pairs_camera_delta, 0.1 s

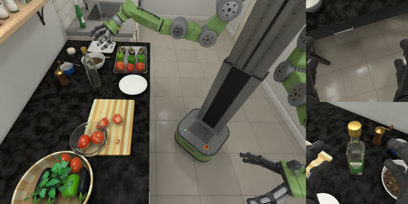R -324 -353 882, -73 68 7, -57 -66 49, 95, tips 18 -56 146, 18 55 146, -18 55 146, -18 -55 146. L 315 251 498, -79 28 55, 26 -66 70, 126, tips 18 74 147, 18 -74 147, -18 -74 147, -18 74 147. Camera 791, 4 -62 -79

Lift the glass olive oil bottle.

R: position x=-14 y=+32 z=+23 rotation rx=-0.4 ry=-0.4 rz=-0.3 grip=-5 thumb thumb_x=+0 thumb_y=+1 thumb_z=+0 index index_x=+0 index_y=-3 index_z=+0 middle middle_x=+0 middle_y=-3 middle_z=+0 ring ring_x=+0 ring_y=+3 ring_z=+0 | L: position x=+0 y=+0 z=+0
